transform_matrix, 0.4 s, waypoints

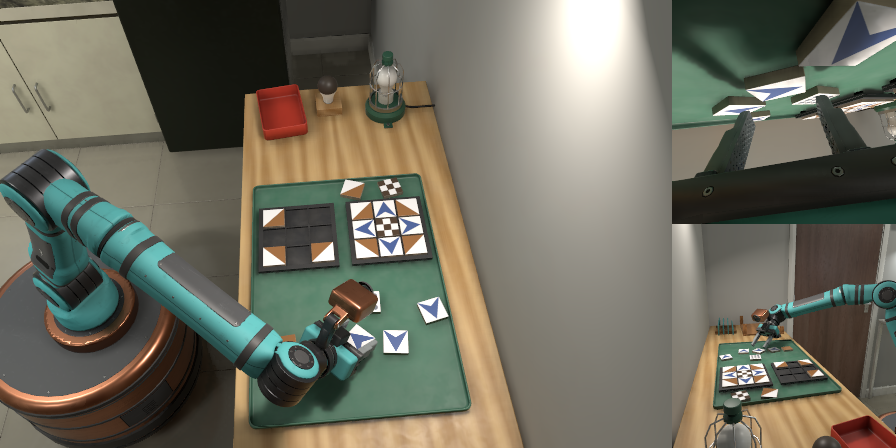R 845 -302 902, 51 61 -60, -76 64 0, 62. Camera 843 -811 1935, -3 61 -80, 100 1 -3
matrix: -0.390 -0.765 0.513 0.845 -0.460 0.644 0.611 -0.302 -0.798 0.003 -0.603 0.902; gripper: 0.062

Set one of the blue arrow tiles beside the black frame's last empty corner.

matrix: -0.391 -0.764 0.513 0.845 -0.459 0.645 0.611 -0.301 -0.798 0.004 -0.603 0.886
